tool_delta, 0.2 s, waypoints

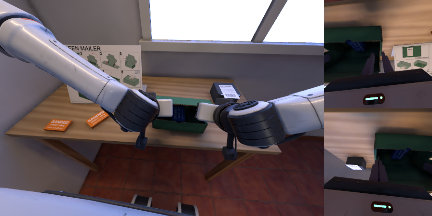R 176 328 290, 9 69 72, -98 -7 19, 2. L -23 327 312, 9 70 71, -100 7 5, 26. Base. Head 8 47. Camera 1244, 0 73 68, 100 0 0

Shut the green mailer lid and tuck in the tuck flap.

R501500501500501501498 L507507464498519500500 B500500500
